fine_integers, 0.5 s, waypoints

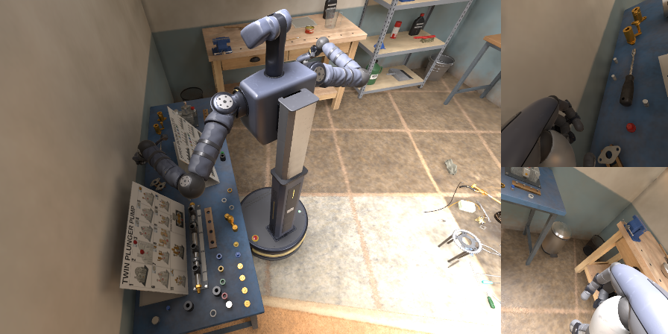R 420 -480 1042, 0 -1 -100, 88 48 0, 18, tips 15 24 124, 15 70 125, 6 43 74, -10 41 66, -21 39 59. L 275 577 955, 2 -1 -100, -93 -38 -1, 19, tips 16 -21 110, 18 -67 106, 6 -44 73, -10 -40 65, -21 -39 59. Base. Camera -666 522 1860, 56 -31 -77, -52 -85 -4
41994,-47960,104165,16067,26952,-69,1774,1488,2394,12397,1547,7003,12508,630,4332,7397,-1026,4072,6606,-2147,3883,5940,27517,57703,95470,-26026,17529,-334,1886,1605,-2132,11018,1761,-6676,10579,641,-4361,7316,-994,-4007,6501,-2106,-3899,5885,0,0,0

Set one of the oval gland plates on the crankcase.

42062,-47949,104117,16067,26955,-84,1755,1500,2426,12401,1542,6939,12501,622,4344,7396,-1030,4082,6591,-2095,3891,5916,26180,60954,84763,-26251,16978,-495,2213,1623,-2114,10664,1673,-7340,10724,638,-4383,7482,-978,-4013,6662,-2061,-3898,5993,-3,0,1
